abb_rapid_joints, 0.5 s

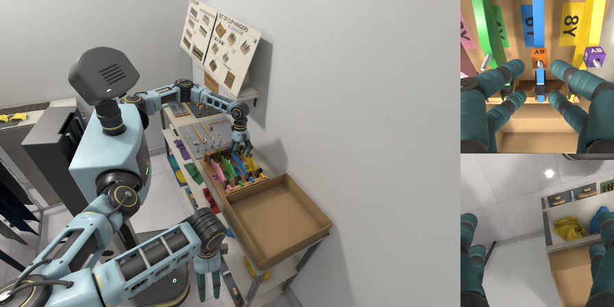R joints 47 117 -39 137 -69 84 117, 290 -376 214, 0 0 -100, 0 100 0, 112, tips 19 -66 131, 19 66 131, -19 66 131, -19 -66 131. L joints 86 46 -89 90 -84 75 55, 533 167 123, 6 -26 -96, 97 23 -1, 23, tips 18 20 131, 19 -20 131, -19 -20 131, -19 19 131. Torso joints 684. Base. Camera 260 -618 874, 20 71 -67, 98 -20 7
T_ROB_R: MoveAbsJ [46.6,117.4,-38.8,136.6,-69.3,84.0,116.6], vmax, fine, tool0;
T_ROB_R: g_MoveTo 111.7;
T_ROB_R: Set_thumb [18.6,-65.8,131.2];
T_ROB_R: Set_index [18.6,65.7,131.2];
T_ROB_R: Set_middle [-18.6,65.7,131.2];
T_ROB_R: Set_ring [-18.6,-65.7,131.2];
T_ROB_L: MoveAbsJ [85.7,46.3,-89.1,89.8,-84.0,74.9,55.5], vmax, fine, tool0;
T_ROB_L: g_MoveTo 23.5;
T_ROB_L: Set_thumb [18.5,19.7,130.6];
T_ROB_L: Set_index [18.6,-20.0,130.9];
T_ROB_L: Set_middle [-18.6,-19.5,130.8];
T_ROB_L: Set_ring [-18.6,19.4,130.8];
Set_torso [684.5];
Set_base [0.0,0.0,0.0];

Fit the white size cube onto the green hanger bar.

T_ROB_R: MoveAbsJ [46.6,117.5,-38.0,136.3,-68.6,84.7,116.5], vmax, fine, tool0;
T_ROB_L: MoveAbsJ [88.6,65.6,-91.7,108.8,-87.3,80.9,8.5], vmax, fine, tool0;
T_ROB_L: g_MoveTo 22.8;
T_ROB_L: Set_thumb [18.5,19.5,130.6];
T_ROB_L: Set_index [18.6,-19.5,131.0];
T_ROB_L: Set_middle [-18.6,-19.0,130.6];
T_ROB_L: Set_ring [-18.6,19.4,131.0];
Set_torso [680.5];
Set_base [-0.1,0.2,0.0];
